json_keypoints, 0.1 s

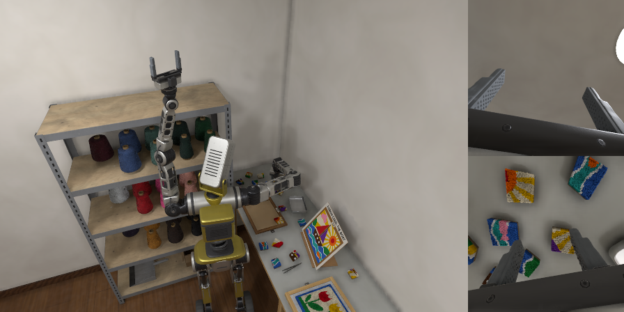R 462 -515 86, 14 -9 -99, -57 -82 0, 65. L 111 142 1155, -8 -5 100, -58 81 -1, 110. Base. Camera -1085 62 1473, 81 -13 -58, -18 -98 -3
{"right": {"points": [445.2, -503.7, 204.3, 486.1, -479.7, 86.1, 438.1, -549.7, 85.8]}, "left": {"points": [120.8, 147.8, 1035.5, 73.0, 195.2, 1154.2, 148.4, 89.3, 1155.6]}, "base": [0.0, 0.0, 0.000]}

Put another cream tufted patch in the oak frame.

{"right": {"points": [492.7, -512.3, 186.4, 539.3, -497.5, 68.9, 482.2, -560.2, 68.9]}, "left": {"points": [120.9, 147.8, 1035.4, 73.0, 195.2, 1154.1, 148.4, 89.3, 1155.6]}, "base": [-0.1, 0.0, 0.000]}
